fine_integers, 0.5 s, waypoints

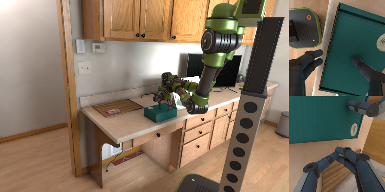R 599 -176 871, 22 63 -74, 1 76 65, 0, tips 0 -3 144, 12 5 146, -12 5 146. L 464 -89 853, -1 0 -100, 99 -16 -1, 66, tips 0 43 145, 12 -40 146, -12 -40 147. Base. Camera -102 1164 1413, 49 -81 -32, -84 -54 5
59897,-17629,87090,1320,27552,10157,0,0,-336,14392,1151,487,14600,-1151,468,14581,46398,-8899,85305,-23915,-20294,82,6620,0,4334,14546,1152,-3969,14628,-1152,-4023,14698,0,0,0

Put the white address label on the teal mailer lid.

59857,-17727,87320,1312,27577,10179,0,0,-301,14327,1151,428,14549,-1151,402,14546,46377,-8885,86412,-24047,-20411,-131,6404,0,4106,14545,1151,-4015,14671,-1151,-3980,14715,-5,-10,-3
